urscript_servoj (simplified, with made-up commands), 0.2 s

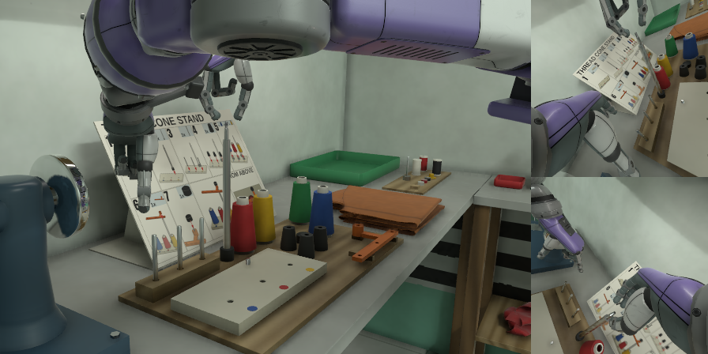R joints 138 16 -104 85 85 -56 45, 587 64 289, 1 0 -100, 87 49 0, 24, tips 15 27 124, 24 67 125, 6 67 125, -10 40 66. L joints 127 62 -107 90 105 -46 -18, 576 273 183, 0 0 -100, -77 64 0, 72, tips 15 12 123, 15 -106 124, 6 -44 74, -10 -40 66. Torso joints 417. Base. Camera 41 734 360, 55 -81 -21, -82 -57 1
right: servoj([2.4071, 0.2763, -1.8103, 1.4815, 1.4806, -0.9755, 0.7870])
right: rq_move(190)
right: set_thumb([0.015, 0.027, 0.124])
right: set_index([0.024, 0.067, 0.125])
right: set_middle([0.006, 0.067, 0.125])
right: set_ring([-0.010, 0.040, 0.066])
left: servoj([2.2110, 1.0806, -1.8674, 1.5714, 1.8303, -0.7964, -0.3079])
left: rq_move(64)
left: set_thumb([0.015, 0.012, 0.123])
left: set_index([0.015, -0.106, 0.124])
left: set_middle([0.006, -0.044, 0.074])
left: set_ring([-0.010, -0.040, 0.066])
set_torso([0.417])
set_base([0.000, 0.000, 0.0000])

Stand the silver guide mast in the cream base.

right: servoj([2.4043, 0.2770, -1.8124, 1.4839, 1.4758, -0.9722, 0.7903])
right: rq_move(185)
right: set_thumb([0.015, 0.026, 0.124])
right: set_middle([0.006, 0.067, 0.126])
left: rq_move(78)
left: set_thumb([0.015, 0.007, 0.124])
left: set_index([0.015, -0.101, 0.125])
left: set_middle([0.006, -0.043, 0.075])
set_base([0.000, 0.000, -0.0002])
